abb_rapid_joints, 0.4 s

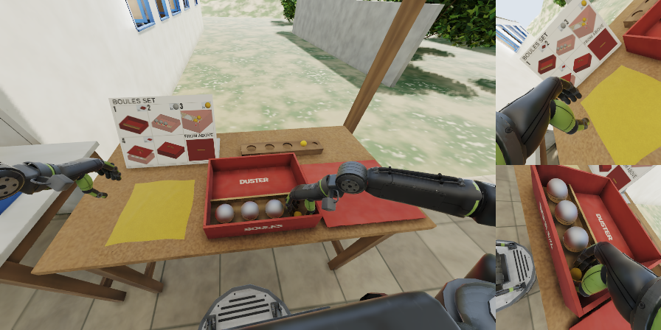R joints 70 76 -91 125 79 -47 10, 342 -225 36, -24 3 -97, 72 67 -16, 29, tips 15 24 125, 21 69 126, 4 67 125, -13 64 121, -27 67 109. L joints 83 85 -85 114 77 -46 18, 467 357 154, 10 -5 -99, -95 28 -11, 46, tips 15 -17 124, 21 -77 126, 4 -77 125, -12 -78 122, -28 -80 109. Torso joints 391. Base. Head -9 46. Camera 100 -12 561, 69 -11 -72, -16 -99 0
T_ROB_R: MoveAbsJ [69.7,75.9,-91.1,125.4,79.2,-47.0,10.0], vmax, fine, tool0;
T_ROB_R: g_MoveTo 29.1;
T_ROB_R: Set_thumb [14.8,24.0,124.8];
T_ROB_R: Set_index [20.8,69.3,125.7];
T_ROB_R: Set_middle [3.7,66.8,124.6];
T_ROB_R: Set_ring [-12.8,64.4,121.2];
T_ROB_R: Set_little [-27.3,66.6,109.2];
T_ROB_L: MoveAbsJ [83.1,85.2,-85.2,114.3,77.4,-46.2,17.9], vmax, fine, tool0;
T_ROB_L: g_MoveTo 45.5;
T_ROB_L: Set_thumb [15.1,-16.7,124.3];
T_ROB_L: Set_index [20.9,-77.2,125.7];
T_ROB_L: Set_middle [4.1,-77.2,125.3];
T_ROB_L: Set_ring [-12.4,-78.1,121.7];
T_ROB_L: Set_little [-27.5,-79.8,109.5];
Set_torso [391.3];
Set_base [0.0,0.0,0.0];
Set_head [-9.1,46.1];

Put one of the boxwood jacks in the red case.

T_ROB_R: MoveAbsJ [70.5,76.4,-90.2,125.9,80.7,-48.2,9.9], vmax, fine, tool0;
T_ROB_R: g_MoveTo 32.5;
T_ROB_R: Set_thumb [14.9,23.6,124.8];
T_ROB_R: Set_index [20.8,69.5,125.7];
T_ROB_R: Set_middle [3.7,72.4,125.5];
T_ROB_R: Set_ring [-12.8,64.9,121.2];
T_ROB_R: Set_little [-27.2,67.0,109.2];
T_ROB_L: g_MoveTo 45.3;
T_ROB_L: Set_thumb [15.3,-16.8,124.5];
T_ROB_L: Set_index [20.9,-77.4,125.7];
T_ROB_L: Set_middle [4.1,-77.1,125.4];
T_ROB_L: Set_ring [-12.4,-78.0,121.7];
T_ROB_L: Set_little [-27.5,-79.6,109.5];
